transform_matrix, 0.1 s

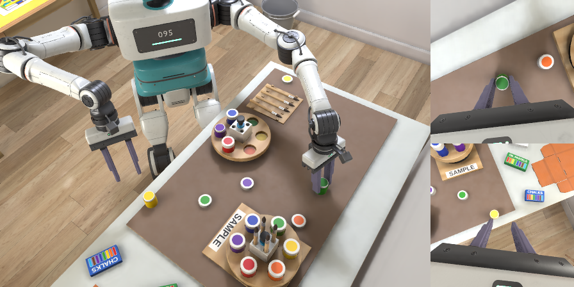R 547 -199 914, 33 5 -94, 17 -99 0, 52. L 673 375 803, 16 7 -98, 40 -91 0, 39. Base. Camera 1188 -25 1790, -61 9 -79, 22 97 -6
right matrix: 0.928 0.165 0.334 0.547 0.157 -0.986 0.051 -0.199 0.338 0.005 -0.941 0.914; gripper: 0.052
left matrix: 0.901 0.404 0.159 0.673 0.397 -0.915 0.073 0.375 0.175 -0.003 -0.984 0.803; gripper: 0.039
base: 0.000 0.000 0.000

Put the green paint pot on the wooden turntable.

right matrix: 0.928 0.165 0.334 0.547 0.157 -0.986 0.051 -0.199 0.338 0.005 -0.941 0.915
left matrix: 0.901 0.403 0.160 0.672 0.397 -0.915 0.073 0.374 0.176 -0.002 -0.984 0.808; gripper: 0.029
